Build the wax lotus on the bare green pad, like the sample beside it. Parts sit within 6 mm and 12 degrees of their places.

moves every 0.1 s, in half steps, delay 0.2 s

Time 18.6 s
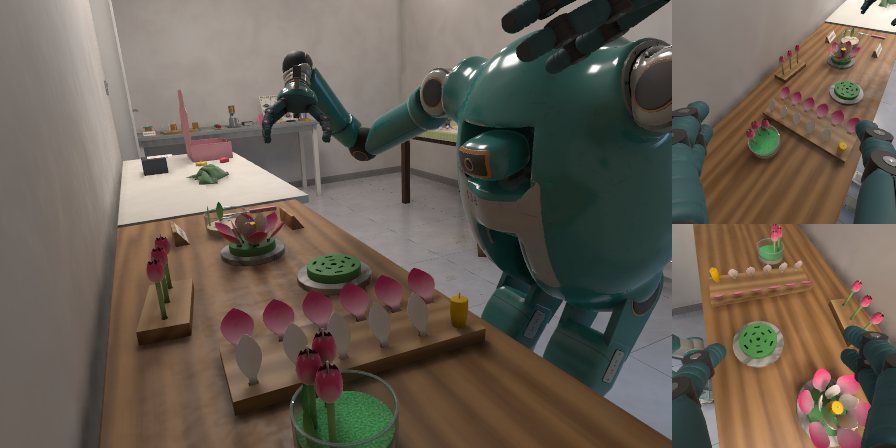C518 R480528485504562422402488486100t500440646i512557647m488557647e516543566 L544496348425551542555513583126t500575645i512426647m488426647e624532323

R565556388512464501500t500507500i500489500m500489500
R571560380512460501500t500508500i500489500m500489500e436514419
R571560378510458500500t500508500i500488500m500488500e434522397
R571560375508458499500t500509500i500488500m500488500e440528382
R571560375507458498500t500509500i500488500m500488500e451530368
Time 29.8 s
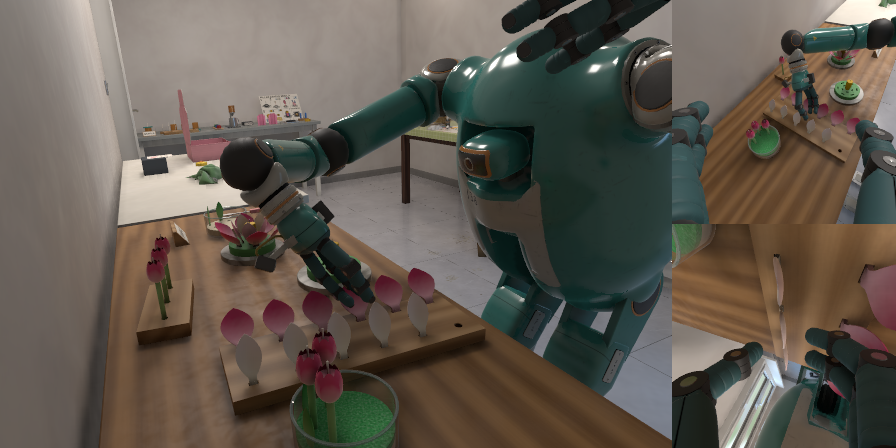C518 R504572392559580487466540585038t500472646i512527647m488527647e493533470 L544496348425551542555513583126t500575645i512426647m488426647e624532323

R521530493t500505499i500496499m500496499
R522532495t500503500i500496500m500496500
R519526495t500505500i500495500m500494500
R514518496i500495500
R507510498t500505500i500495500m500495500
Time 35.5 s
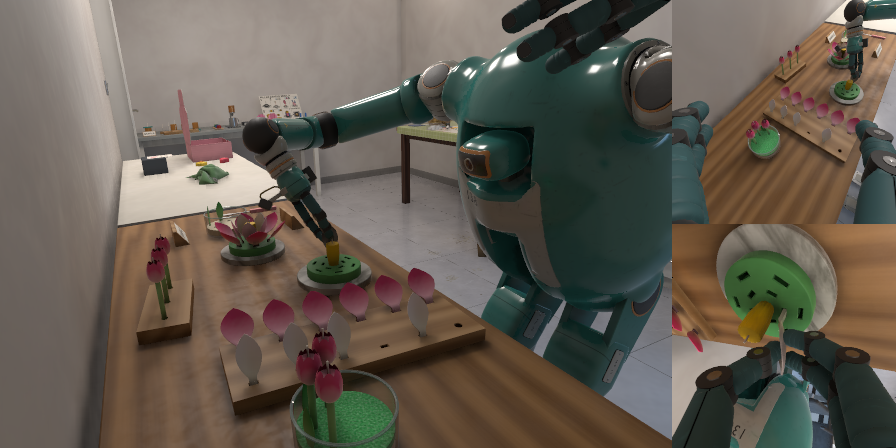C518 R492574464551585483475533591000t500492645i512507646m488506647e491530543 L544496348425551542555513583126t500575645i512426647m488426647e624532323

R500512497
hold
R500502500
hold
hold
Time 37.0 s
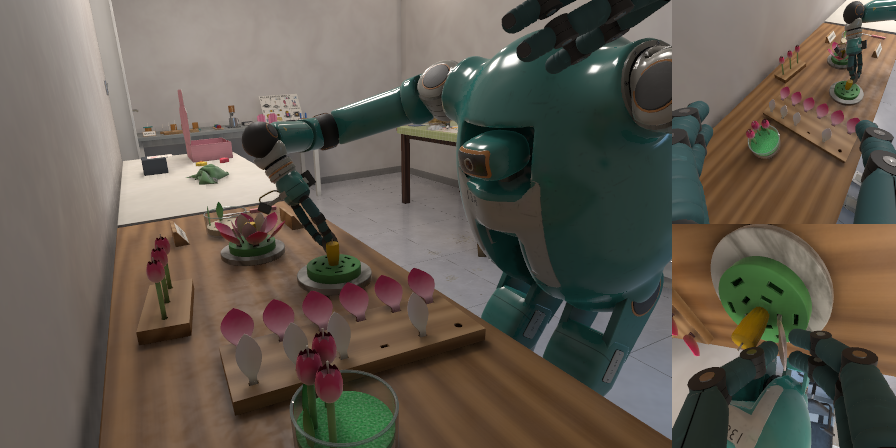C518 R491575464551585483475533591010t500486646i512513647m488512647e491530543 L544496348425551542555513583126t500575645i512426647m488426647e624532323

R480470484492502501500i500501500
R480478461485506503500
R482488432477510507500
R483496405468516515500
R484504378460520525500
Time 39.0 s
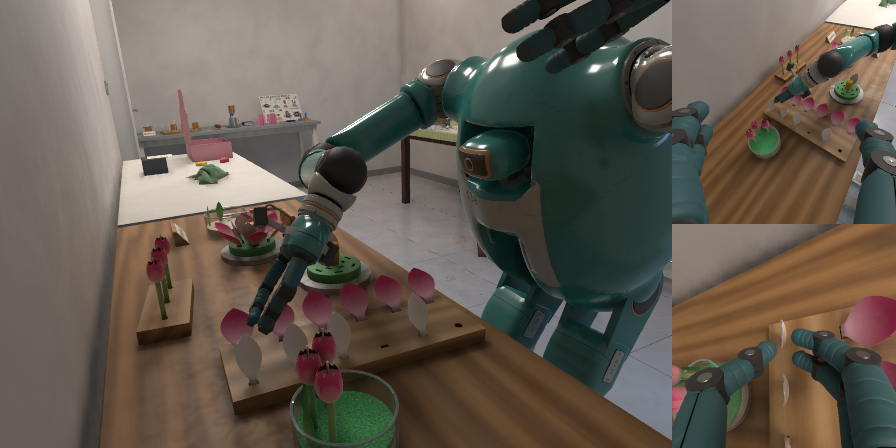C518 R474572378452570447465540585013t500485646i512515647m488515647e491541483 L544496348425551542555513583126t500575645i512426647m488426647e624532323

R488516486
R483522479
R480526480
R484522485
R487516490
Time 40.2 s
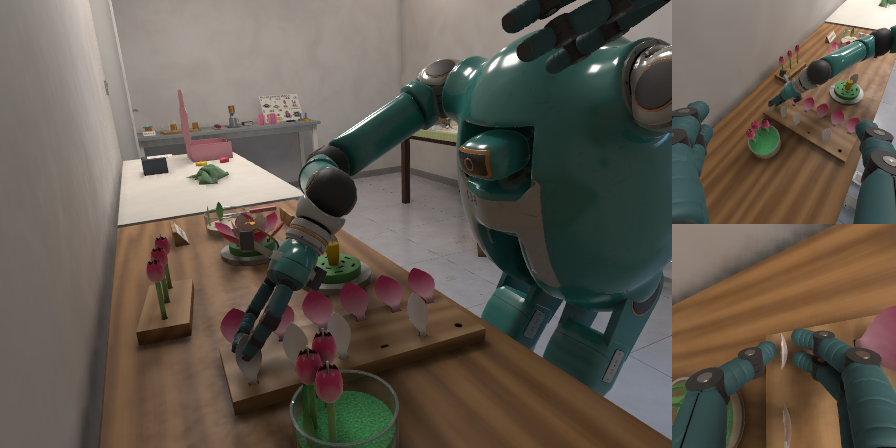C518 R469579373451570448465539585012t500485646i512514647m488514647e494542479 L544496348425551542555513583126t500575645i512426647m488426647e624532323

Rt500506500i500494500m500493499
Rt500505500i500495500
R500494500t500501499m500498499
R500486500t500504498i500498499m500496498
R500472500t500506497i500497498m500494498
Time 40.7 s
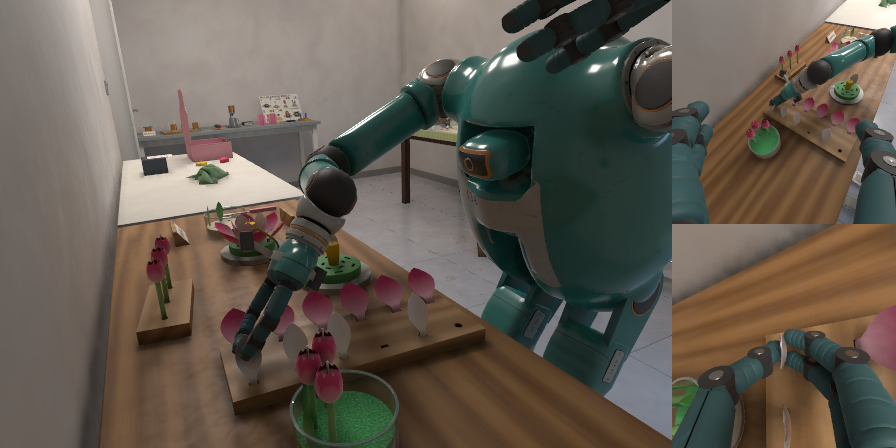C518 R469579373451570448465539585000t500492646i512508647m488507647e494542479 L544496348425551542555513583126t500575645i512426647m488426647e624532323

R500460500m500495498
R502446501t500506497i500497498m500494498
R501440506500498500500i500496498m500495498
R504440524502492501500
R509448547502484501500
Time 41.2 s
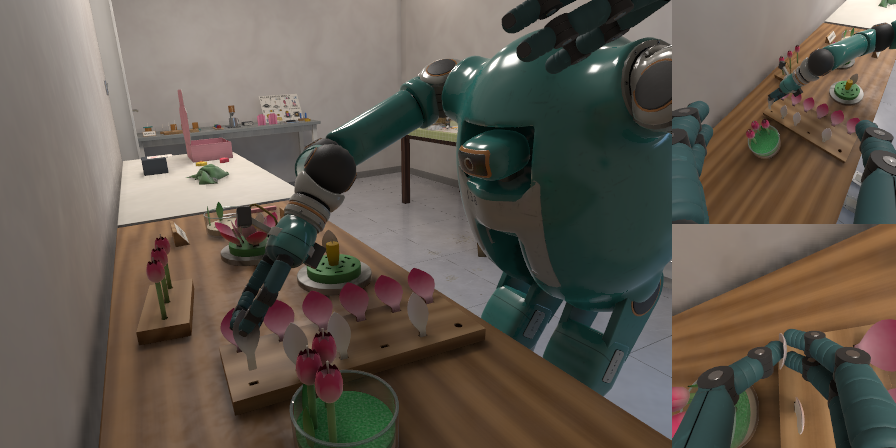C518 R469567374451570447465539585000t500493645i512508646m488506647e491537478 L544496348425551542555513583126t500575645i512426647m488426647e624532323

R514466580503472502500
R517484608504464501500
R523504633506456502500
R525514649506448502500
R527520656505446504500
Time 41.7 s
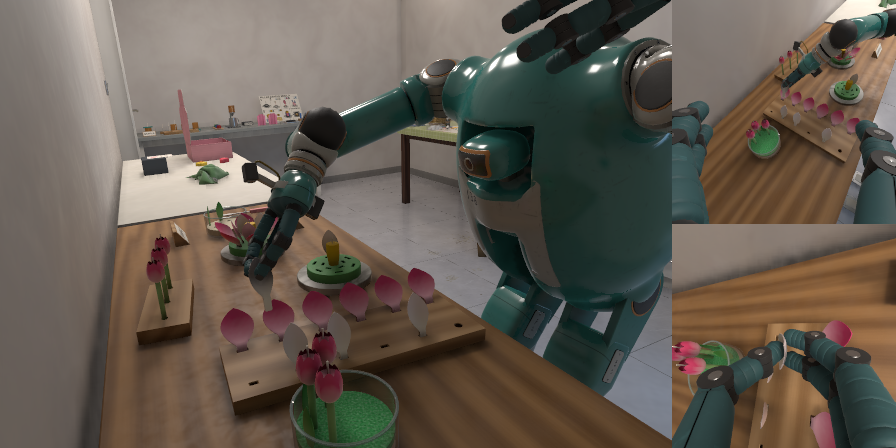C518 R472559393463571440446536576000t500493645i512508646m488506647e485534496 L544496348425550542555513583126t500575645i512426647m488426647e624532323

R527520653505448504500
R529520648505448504500
R527520641505450504500
R523520625505456504500
R520520607503462502500
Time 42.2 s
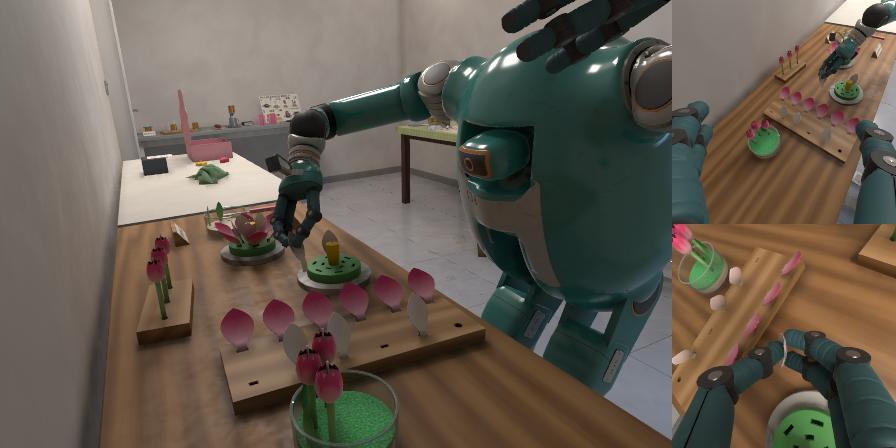C518 R480564433491573432416530544000t500493645i512508646m488506647e490524544 L544496348425550542555513583126t500575645i512426647m488426647e624532323

R515520581500470503500
R512520556500480503500
R508516529502488501500
R504510511
hold
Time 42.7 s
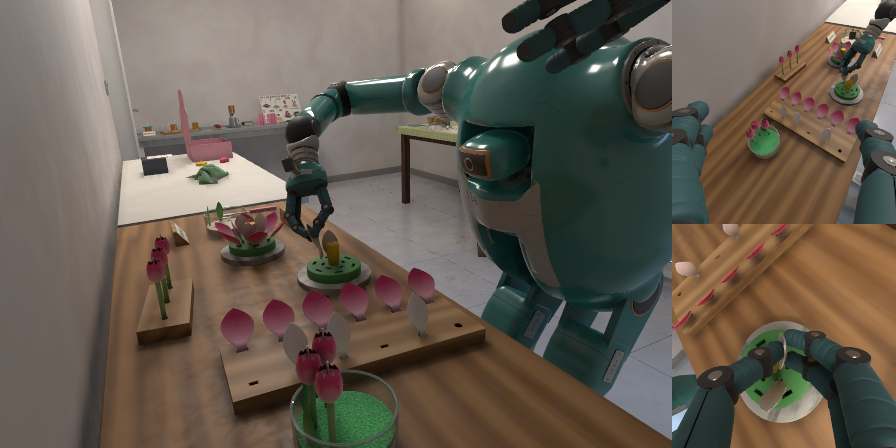C518 R485570457507575434406527520000t500493645i512508646m488506647e504511565 L544496348425551542555513583126t500575645i512426647m488426647e624532323

R500502500
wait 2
R500502500502498504500
R500504500504494508500
R502506501503492510500
R502508501501494508500e498494499
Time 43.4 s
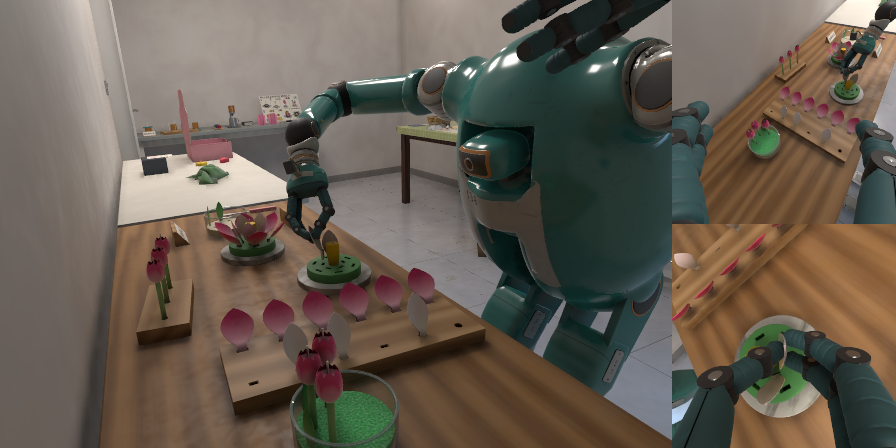C518 R485571457507575434405526519000t500493645i512508646m488506647e504511565 L544496348425551542555513583126t500575645i512426647m488426647e624532323

R502508501
R500506500
R500508500
R500510500
R501510498
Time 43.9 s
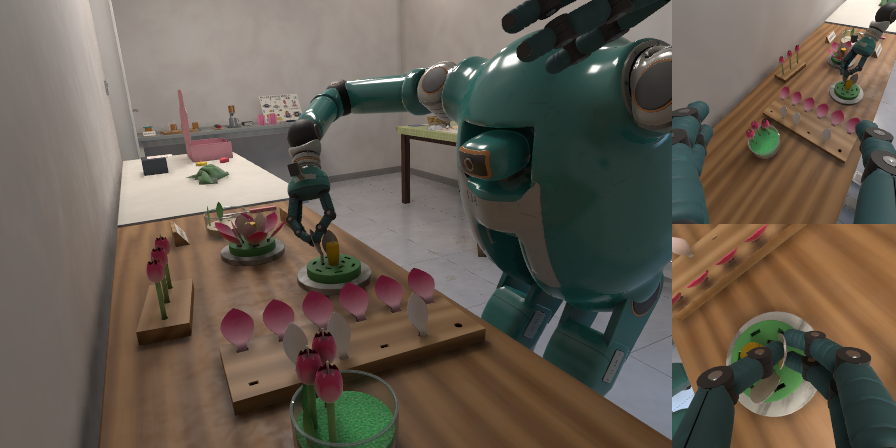C518 R485573457506576436403520515000t500493645i512508646m488506647e503511564 L544496348425551542555513583126t500575645i512426647m488426647e624532323

R501512498502500501500
R500512500
R500512500
hold
hold
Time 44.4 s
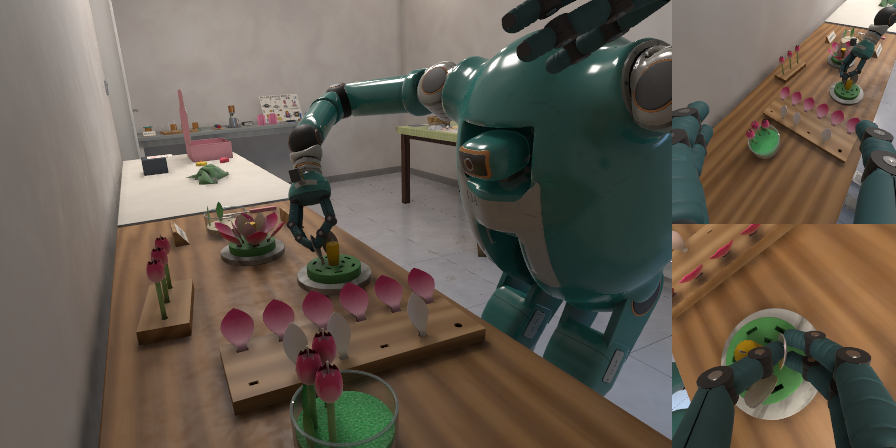C518 R486576457505577436403520515000t500493645i512508646m488506647e503513564 L544496348425551542555513583126t500575645i512426647m488426647e624532323

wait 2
Rt500504498i500497499m500496498
R497502500t500501500i500499500m500499500
Rt500499500i500501500m500501500
R497500500t500498500i500502500m500502500
Rt500497500i500503500m500504500
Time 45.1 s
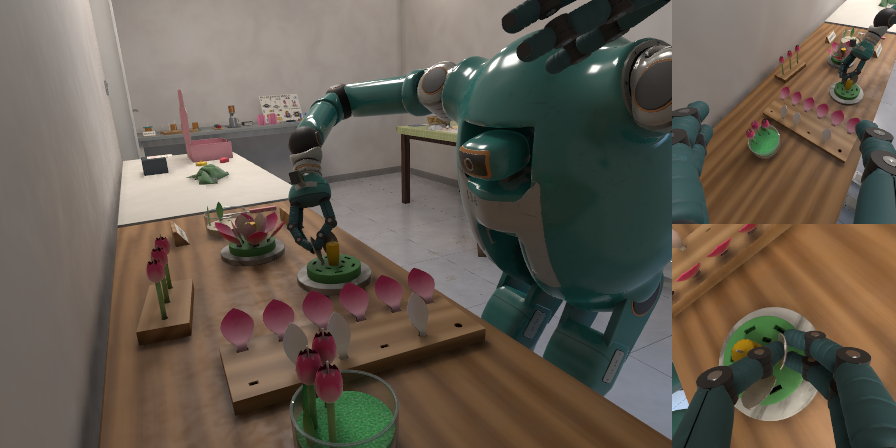C518 R485576457505577436403520516000t500492645i512508646m488506647e503513564 L544496348425551542555513583126t500575645i512426647m488426647e624532323

R499496502t500496500i500504500m500505500
R499490507t500494500i500505500m500507500
R501484511
R499478517
R501470518500500497500
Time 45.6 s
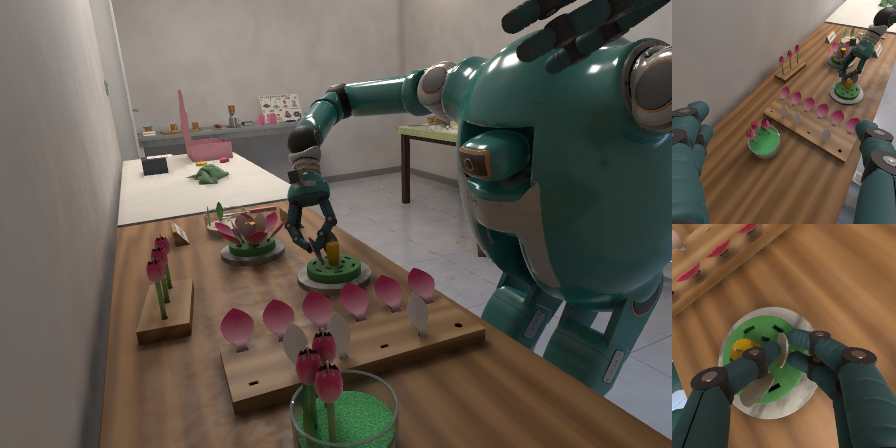C518 R485575458506577436403520516009t500486645i512513647m488512647e504511565 L544496348425551542555513583126t500575645i512426647m488426647e624532323

R508464506500500490500
R515464484500504480500
R525470446505508461500
R536476406513512441500
R546482373527514427500e405570362
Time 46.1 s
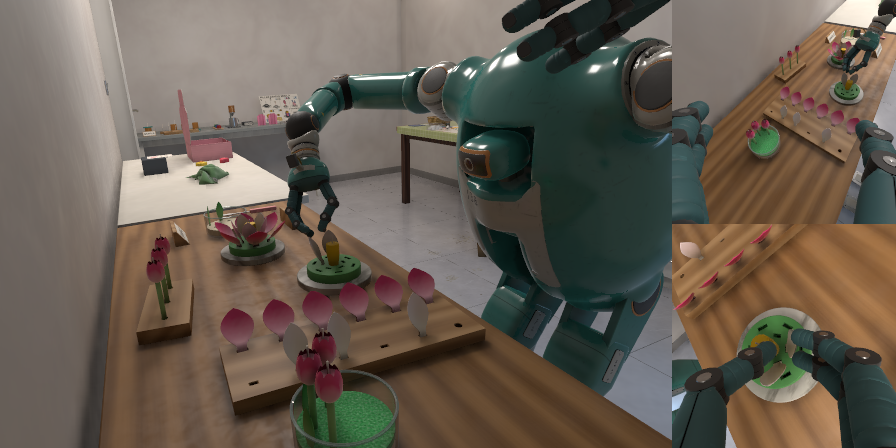C518 R487568459510576436405527517013t500485645i512515647m488515647e505507566 L544496348425551542555513583126t500575645i512426647m488426647e624532323

R555486355541514423500e405554321
R560492346555516426500
R562500347568514436500
R560510362571512452500
R555518378568510465500
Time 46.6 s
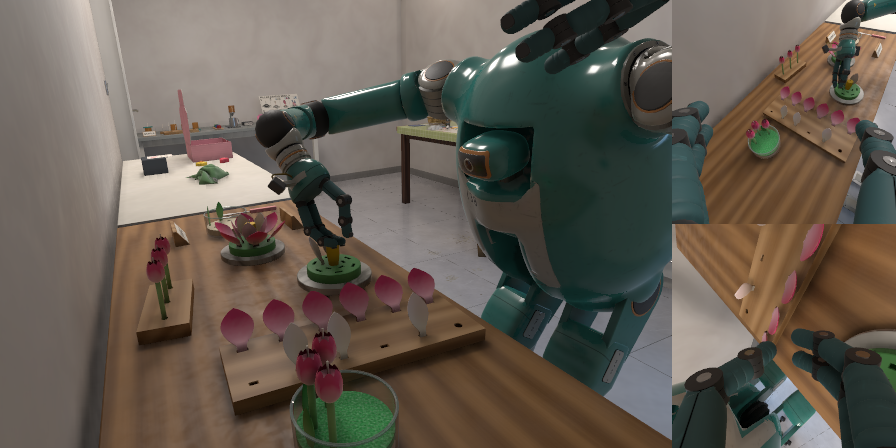C518 R502563423554574460445567550013t500485645i512515647m488515647e481523514 L544496348425551542555513583126t500575645i512426647m488426647e624532323

R549528402559508477500
R543536427544506486500
R529536457527504495500
R514526483510502500500
R504516495
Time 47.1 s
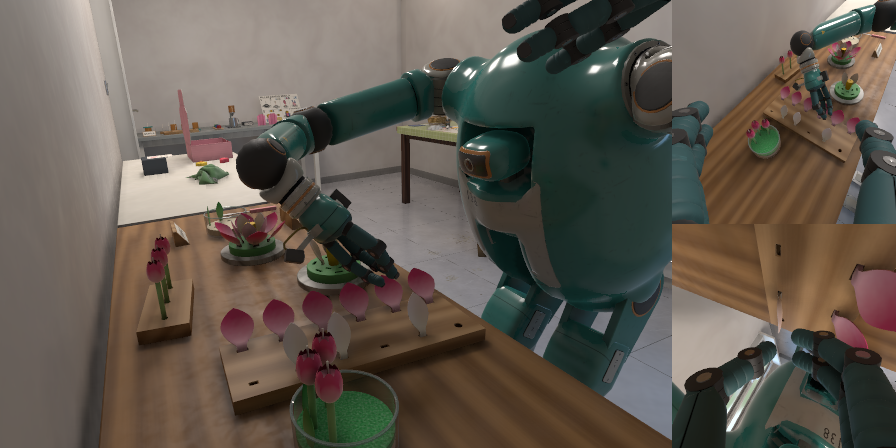C518 R516569398570571493464544582013t500485645i512515647m488515647e487523476 L544496348425551542555513583126t500575645i512426647m488426647e624532323

hold
hold
hold
R506510499500502500500
R514520498
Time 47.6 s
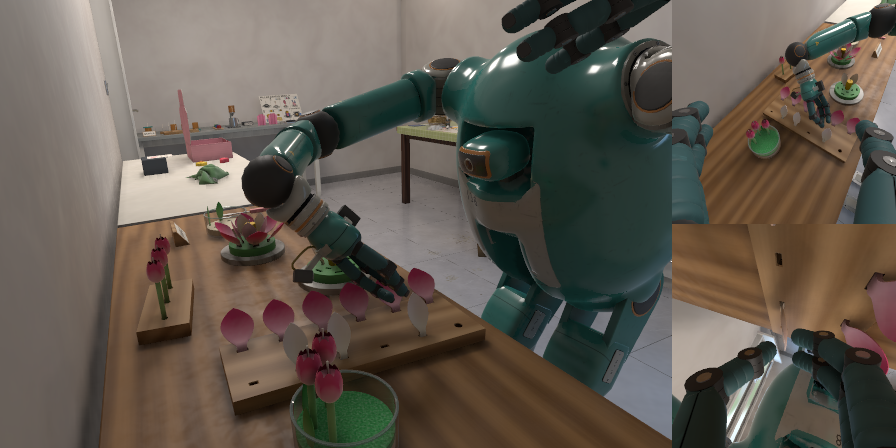C518 R518573396570571496465540585013t500485645i512515647m488515647e489524472 L544496348425551542555513583126t500575645i512426647m488426647e624532323

R524526499
R527526498
R522524497
R517518498
R508508499
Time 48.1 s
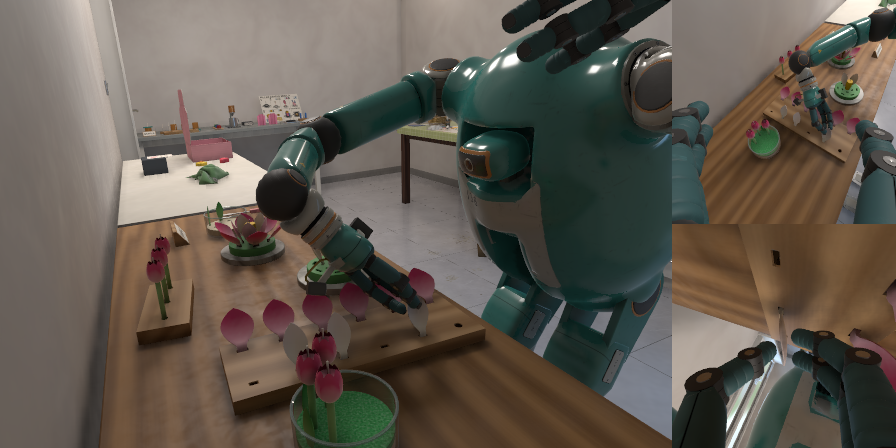C518 R523579396570571495465540585013t500485645i512515647m488515647e490528472 L544496348425551542555513583126t500575645i512426647m488426647e624532323

R503502500
R500500500
hold
Rt500504500i500496500m500495500
Rt500505500i500495500m500494500
Rt500505500i500495500m500494500
Rt500505500i500495500m500494500
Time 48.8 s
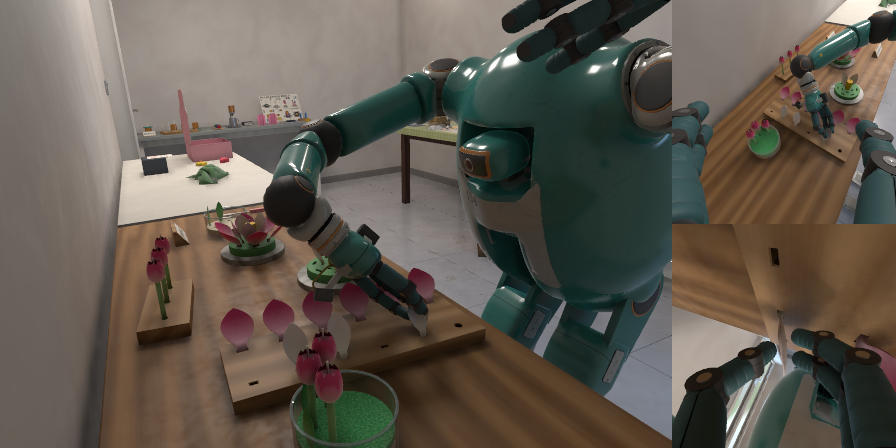C518 R524580396570571495465540585010t500486645i512513647m488513647e490529472 L544496348425551542555513583126t500575645i512426647m488426647e624532323

Rt500505500i500495500m500494500
Rt500505500i500495500
Rt500503498i500498499m500497498
Rt500504497i500498498m500496497
R500500500t500506497i500495498m500494497
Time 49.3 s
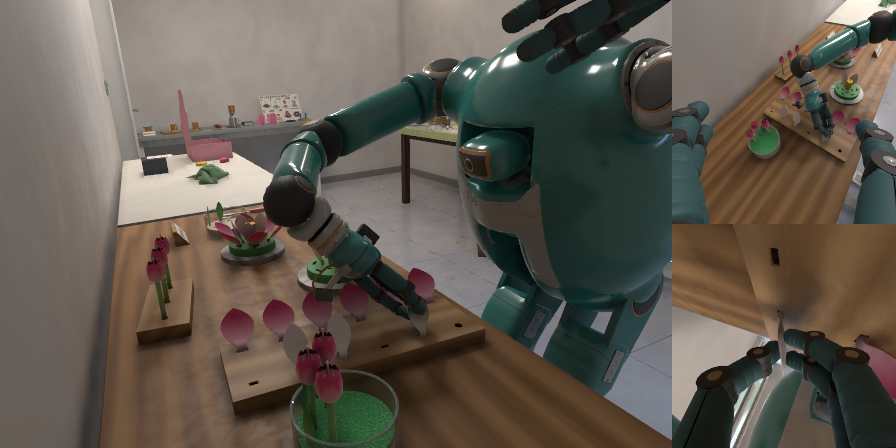C518 R524580396570571495465540585000t500492646i512507647m488507648e490529472 L544496348425551542555513583126t500575645i512426647m488426647e624532323

R500494500t500507498
R500486500
R499474502
R500462503m500494498
R500448503
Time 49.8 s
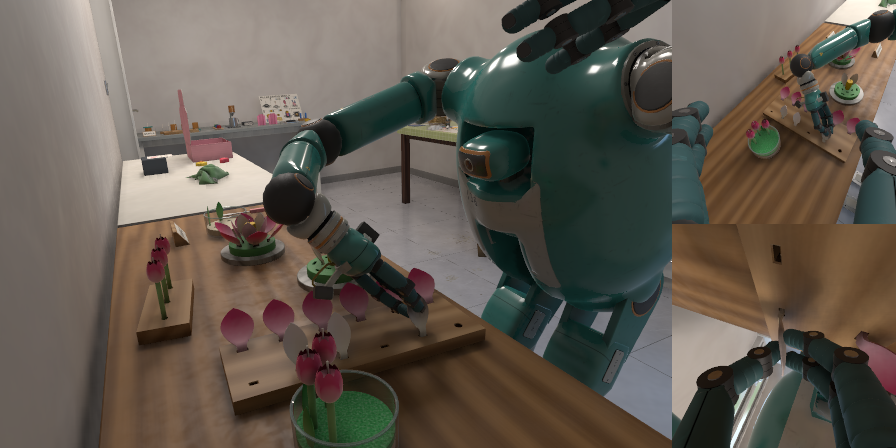C518 R524578396570571495465540585000t500492646i512507647m488506647e490527473 L544496348425551542555513583126t500575645i512426647m488426647e624532323

R499440504500496500500
R497440513500486500500
R492448527502474501500
R485462544502456501500
R481478559502436501500
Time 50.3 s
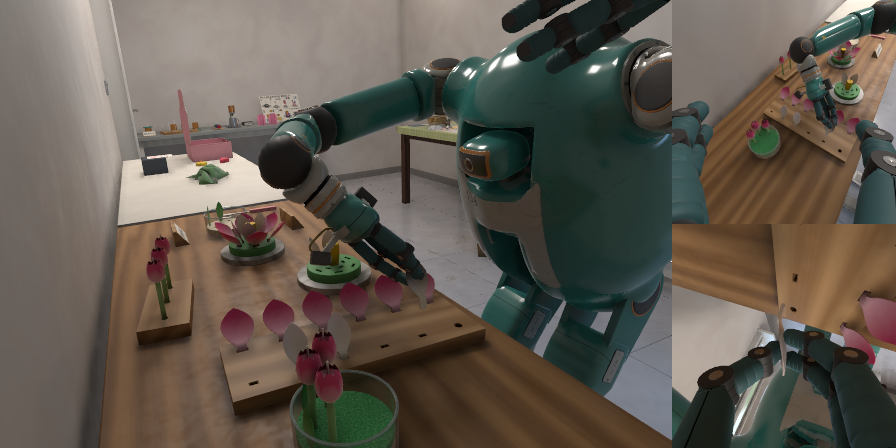C518 R523564398570571500460540582000t500492646i512507647m488506647e488519472 L544496348425551542555513583126t500575645i512426647m488426647e624532323

R476498573503418502500e515454458
R470510581503402505500e519428456
R463516583502394507500e521414460
R458518582501390508500e522406469
R454518578499390507500e523400477
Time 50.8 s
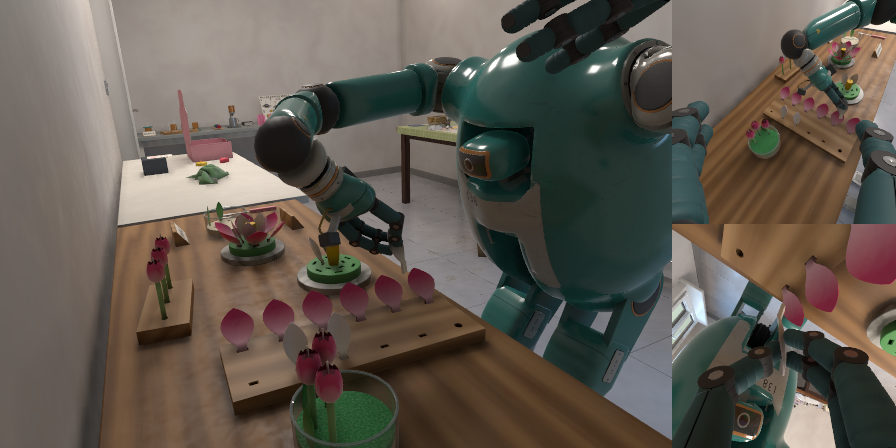C518 R516561417551573546414536537000t500492646i512507647m488506647e492505463 L544496348425551542555513583126t500575645i512426647m488426647e624532323

R450516573498392506500e520404490
R447518568498392506500e508430509
R445516561498398506500e494450531
R449516549496412505500e488462539
R459518539496428502500
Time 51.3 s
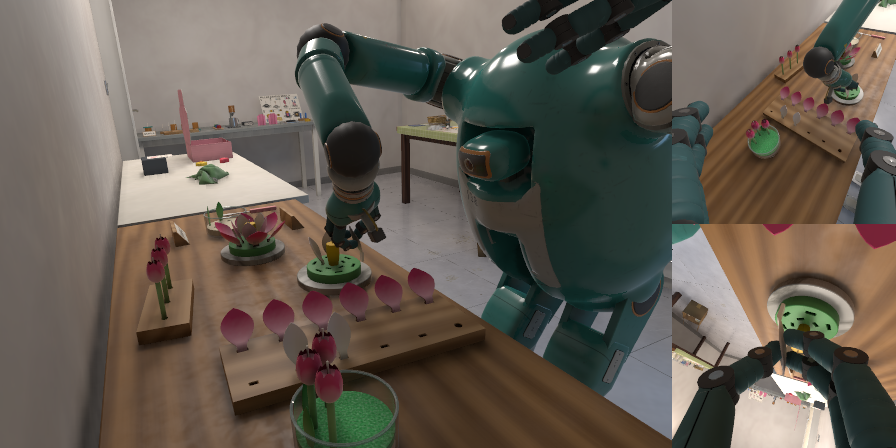C518 R500566437484574566421530446000t500492646i512507647m488506647e495484463 L544496348425550542555513583126t500575645i512426647m488426647e624532323

R472518526497446500500
R481518518497464500500
R490514510499482502500
R495510506
R499504502500500500500
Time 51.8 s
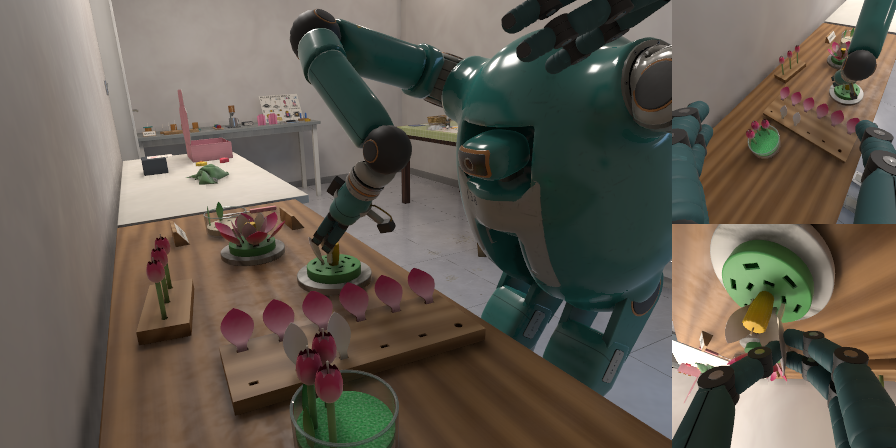C518 R491570444453575547458528414000t500492646i512507647m488506647e492480470 L544496348425551542555513583126t500575645i512426647m488426647e624532323

hold
hold
hold
R500502500501496496500
R500506500503494492500
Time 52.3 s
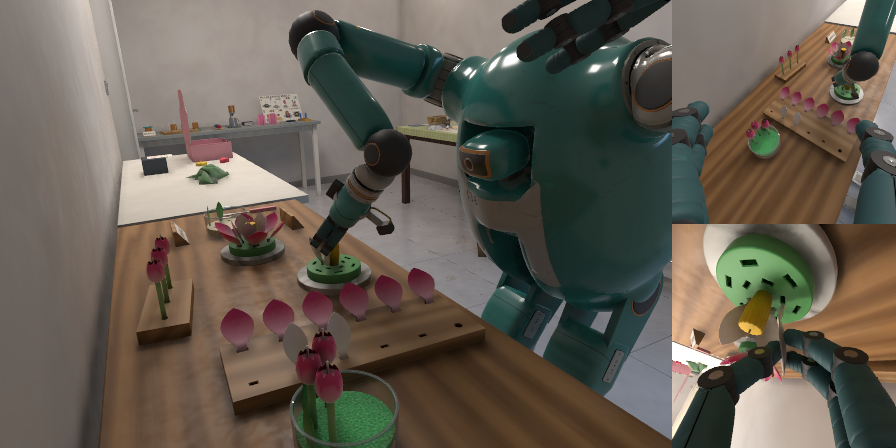C518 R491571445452575546460528413000t500492646i512507647m488506647e492481470 L544496348425551542555513583126t500575645i512426647m488426647e624532323

R500506500502494494500
R500506500
R500506500501500498500
R500508500
R500512500500500500500
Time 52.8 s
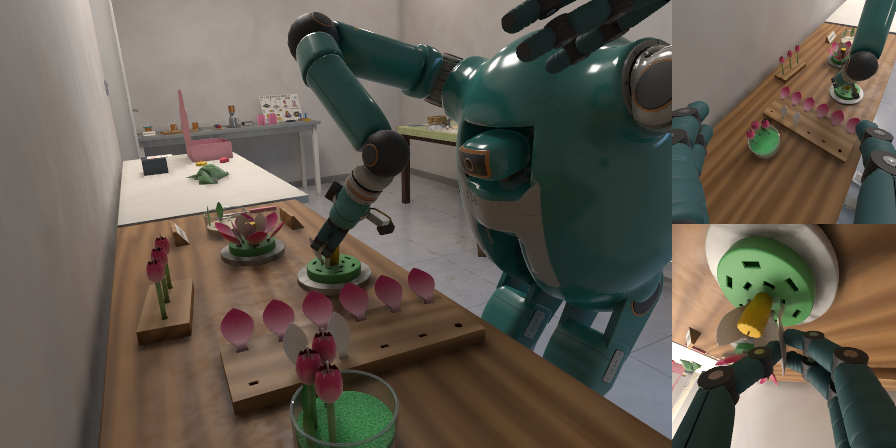C518 R491572445453576545464530412000t500492646i512507647m488506647e491482471 L544496348425551542555513583126t500575645i512426647m488426647e624532323

R502514501
R502512501
R500510500
R500508500
hold
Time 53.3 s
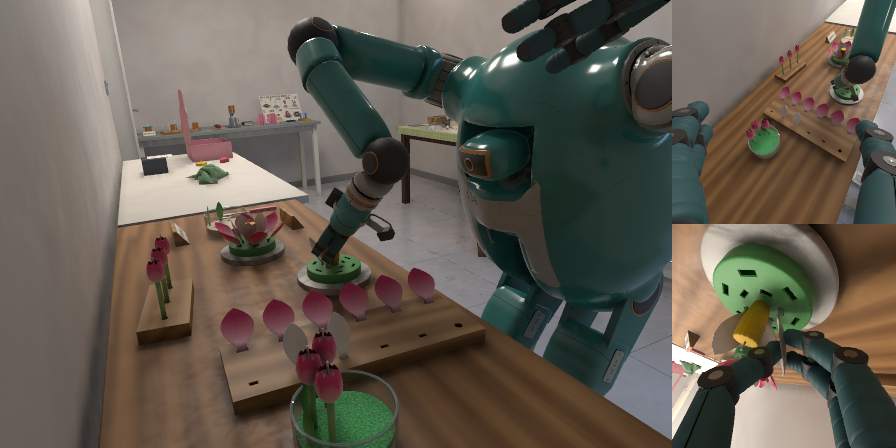C518 R491575445453576545464531412000t500492646i512507647m488506647e491484470 L544496348425551542555513583126t500575645i512426647m488426647e624532323

hold
hold
Rt500503499i500497499m500497499
R498500499t500501500i500499500m500499500
R497500498t500498500i500502500m500502500
Rt500497500i500503500m500503500
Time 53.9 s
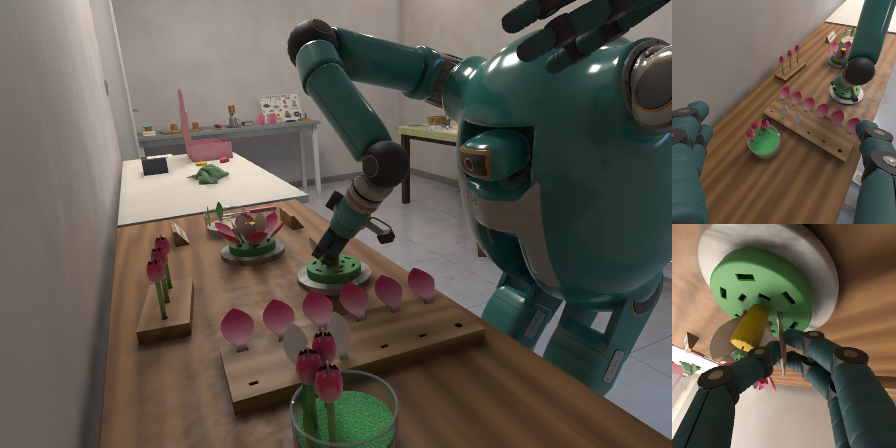C518 R491576445453576545464531412000t500492646i512507647m488507647e491484470 L544496348425551542555513583126t500575645i512426647m488426647e624532323

R500498497t500496499i500504499m500504499
R502496497t500493500i500507500m500507500
R507490495m500506500
R509486492t500497500i500504500m500504500
R514478488
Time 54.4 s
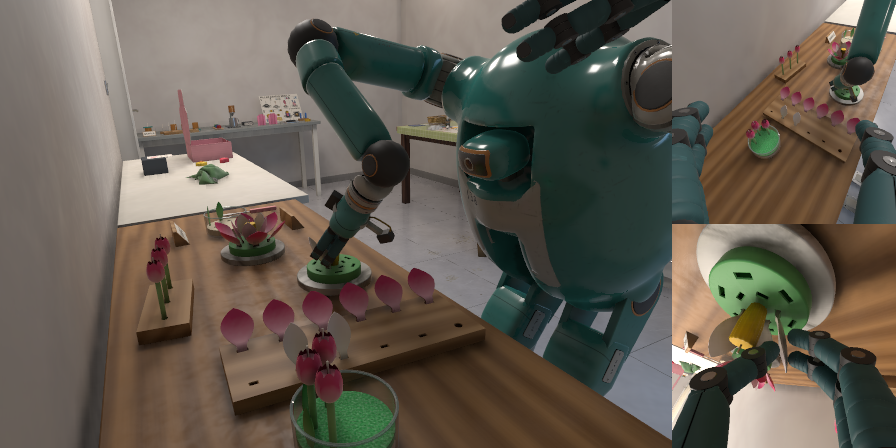C518 R491575444453576545464531412012t500485646i512514647m488513647e491484470 L544496348425551542555513583126t500575645i512426647m488426647e624532323

R518472481497496500500
R521472458485484506500
R520476432470468512500e521468483
R514486404451452510500e510472500
R510494381439438500500e492484527
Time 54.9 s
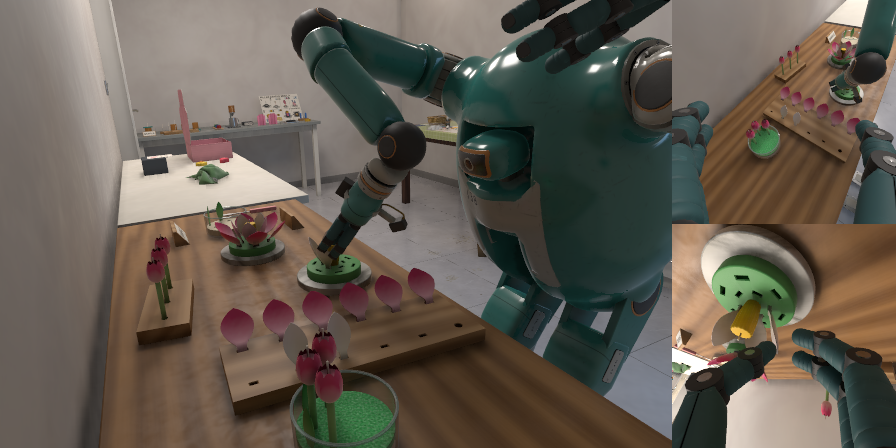C518 R495569435445578531474519405013t500484646i512515647m488515647e494478467 L544496348425551542555513583126t500575645i512426647m488426647e624532323

R507500365435432482500i500499500e471504556
R502504362443432465500
R499510375460440461500
R496512398476454463500
R495506432486470476500
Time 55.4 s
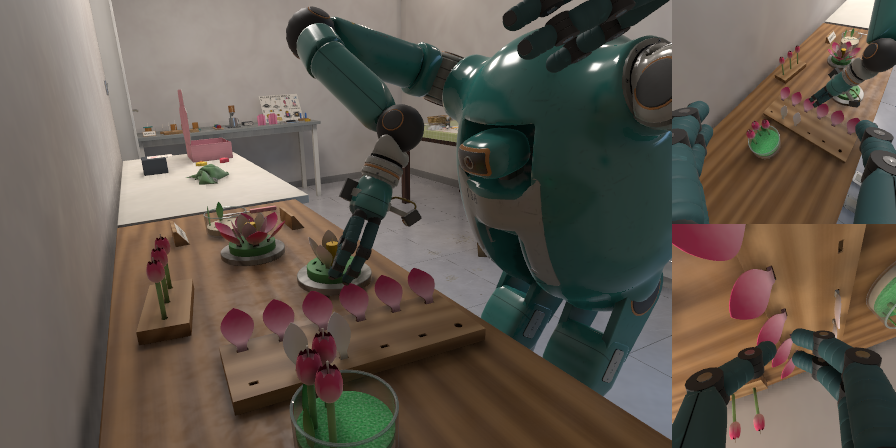C518 R499569399465586462527470408013t500484646i512515647m488515647e488481478 L544496348425551542555513583126t500575645i512426647m488426647e624532323

R496506466491486488500
R497504488497496495500
hold
hold
hold
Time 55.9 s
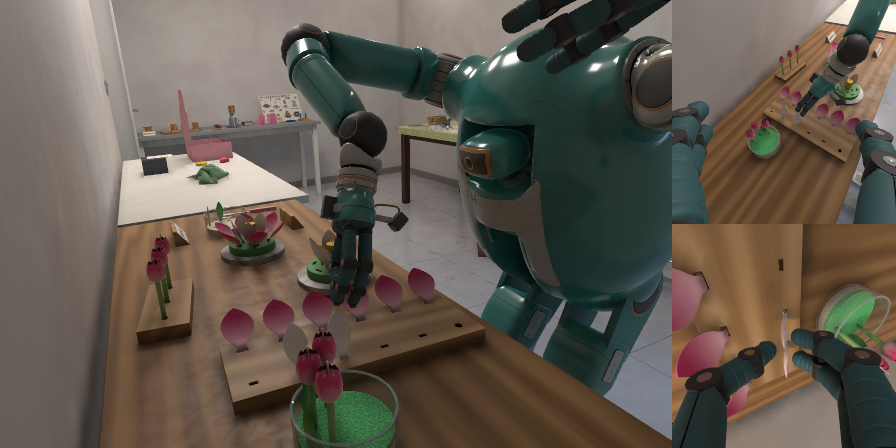C518 R499571389482586452535461415013t500484646i512514647m488515647e487485479 L544496348425551542555513583126t500575645i512426647m488426647e624532323

R498512496
R495524491502498501500
R494532485
R492532484
R494528485
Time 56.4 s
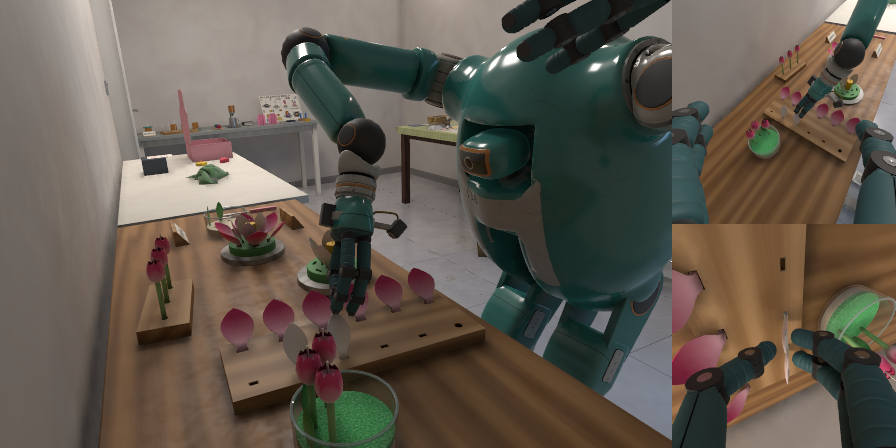C518 R498575388482586453536461415013t500484646i512514647m488515647e487488477 L544496348425551542555513583126t500575645i512426647m488426647e624532323

R496520489
R497512495
hold
hold
hold
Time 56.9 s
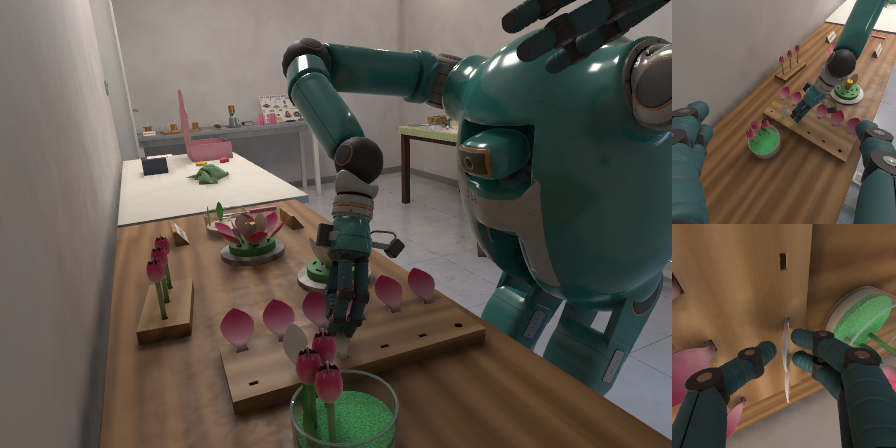C518 R497579385482586453536461415013t500484646i512514647m488515647e487492475 L544496348425551542555513583126t500575645i512426647m488426647e624532323

Rt500506500i500495500m500494500
hold
Rt500506500i500494500m500494500
Rt500506500i500494500m500494500
R500496500t500502499i500498499m500498499
R500492500t500505498i500496498m500496498
R500482500t500506496i500496497m500495497
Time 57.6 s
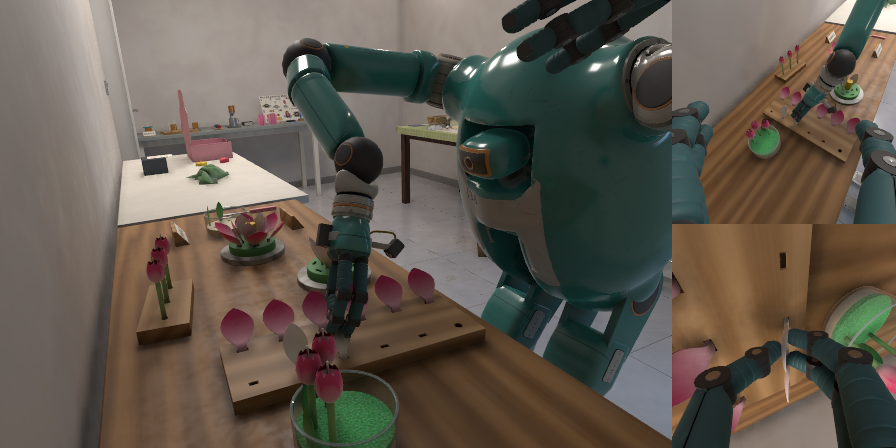C518 R497579385482586453536461415002t500490647i512510648m488509648e487491475 L544496348425551542555513583126t500575645i512426647m488426647e624532323

R500468503t500507497i500495498m500494498e503472502
R500454503
R500444503
R500436503500506500500
R504442511501514498500
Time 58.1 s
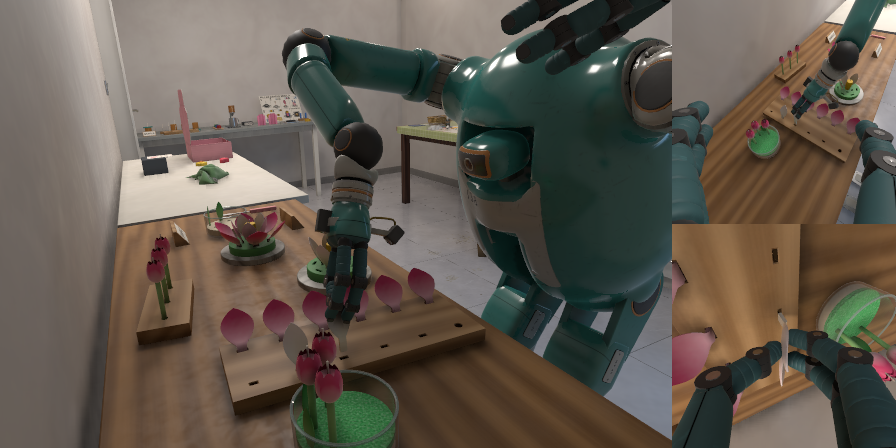C518 R497571386481586453536461415001t500491645i512510647m488509647e488484477 L544496348425551542555513583126t500575645i512426647m488426647e624532323

R504454521501526498500
R505468529500540500500
R506484541500558500500
R508500552503572500500
R509510560503584500500e521486463
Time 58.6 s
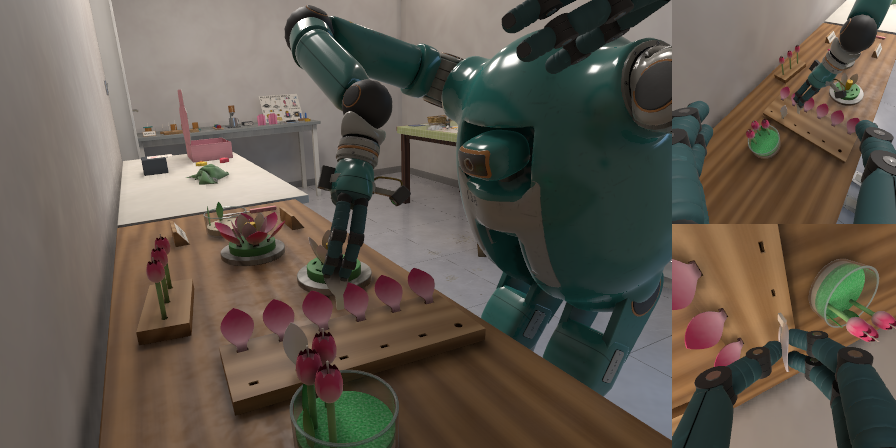C518 R497559390473586457519461410001t500491646i512510647m488509647e489477479 L544496348425551542555513583126t500575645i512426647m488426647e624532323

R510514569503596500500
R510514574503602500500
R509514576503604500500
R506516576501606498500
R506516576501606498500e501512488
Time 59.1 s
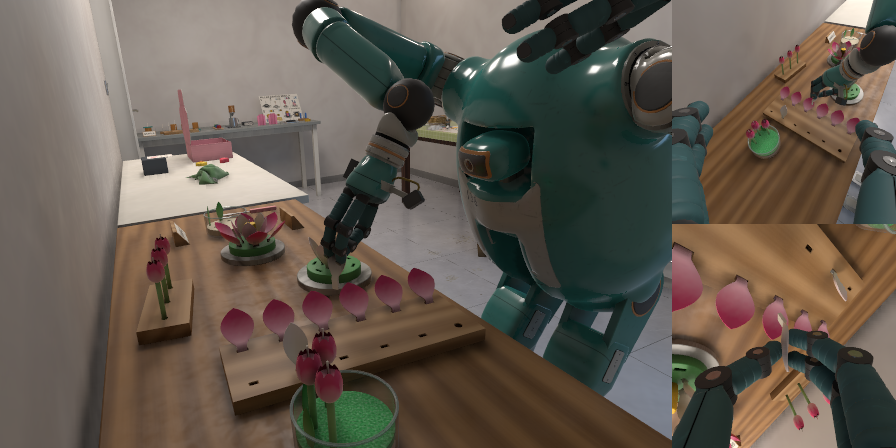C518 R499561409451587494442462428001t500491646i512510647m488509647e494475469 L544496348425551542555513583126t500575645i512426647m488426647e624532323

R506514576503604500500
R505512575503604500500
R503514574501600498500
R502512568500592500500
R503512558500578500500
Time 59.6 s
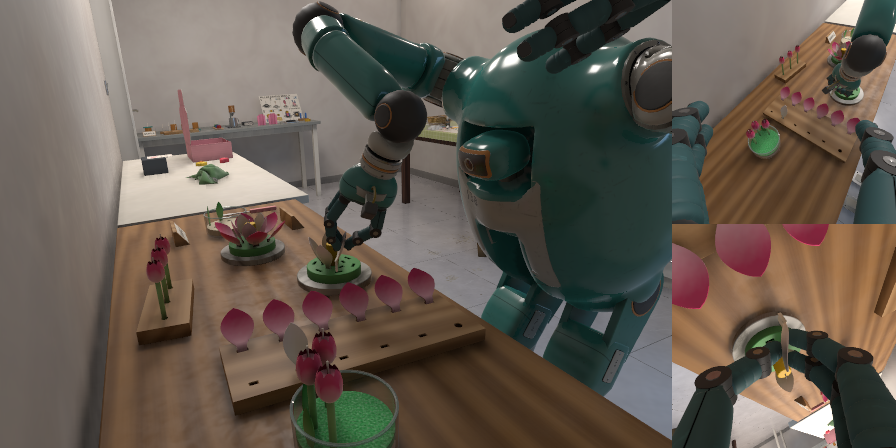C518 R500565431468587538407463508001t500491646i512510647m488509647e492479471 L544496348425551542555513583126t500575645i512426647m488426647e624532323

R502512550501564498500
R500514538501548498500
R498516529500534500500e490504525
R498514519500520500500
R499510507500508500500
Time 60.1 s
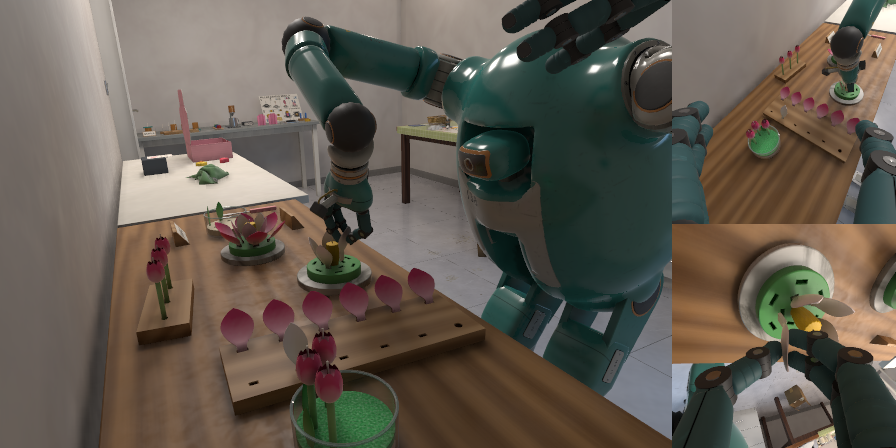C518 R501569445496587549428464560001t500491646i512510647m488509647e486482481 L544496348425551542555513583126t500575645i512426647m488426647e624532323

R499506502
R497502500500500500500
hold
R500500500
hold
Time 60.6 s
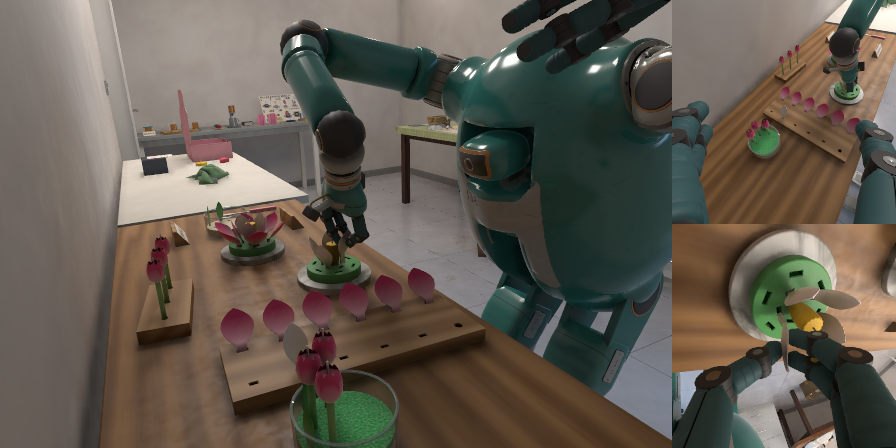C518 R501571447499587549432464564001t500491646i512510647m488509647e486483482 L544496348425551542555513583126t500575645i512426647m488426647e624532323

R500502500500498500500
R499506502502494501500
R499508502503494502500
R500508500
R498508499
R498510499
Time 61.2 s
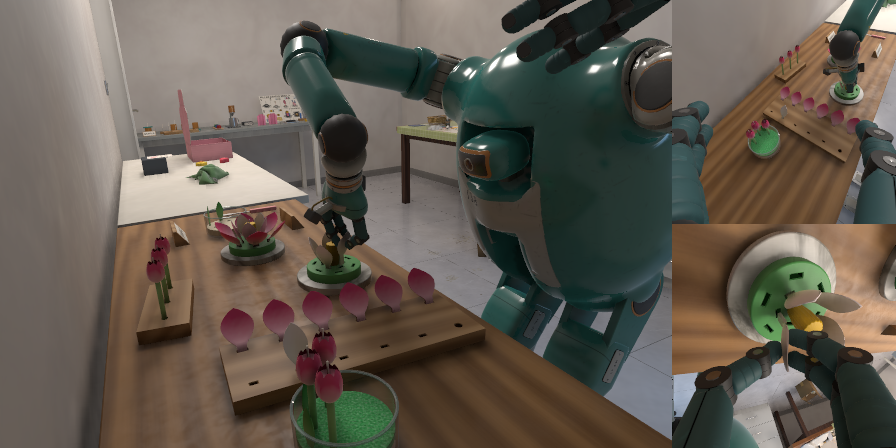C518 R501572447497587550431462561001t500491646i512510647m488509647e486483481 L544496348425551542555513583126t500575645i512426647m488426647e624532323

R500510500
R500512500
R500514500
R500514500
R500508500
